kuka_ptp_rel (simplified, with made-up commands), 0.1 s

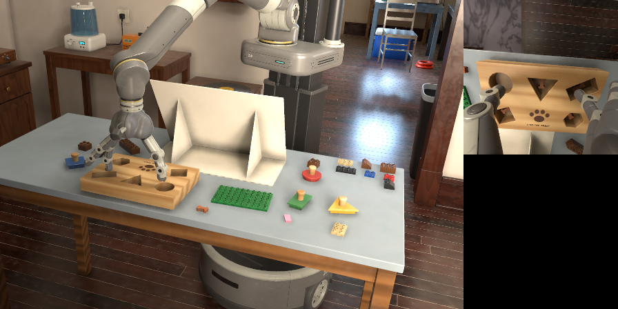R joints -11 64 -16 68 4 59 42, 745 21 79, 0 0 -100, 39 -92 0, 138, tips 0 -82 177, 30 125 157, 0 79 178, -30 125 157. Torso joints 820. Camera 1524 977 677, -72 -57 -41, -64 77 5

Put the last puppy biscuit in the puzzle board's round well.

PTP_REL {A1 -0.26, A2 -0.36, A3 0.74, A4 0.55, A5 -0.67, A6 -0.48, A7 -2.11}
GRIP(120.8)
SET_thumb({thumb_x 0.0, thumb_y 3.0, thumb_z -0.1})
SET_middle({middle_x 0.0, middle_y -4.4, middle_z -0.1})
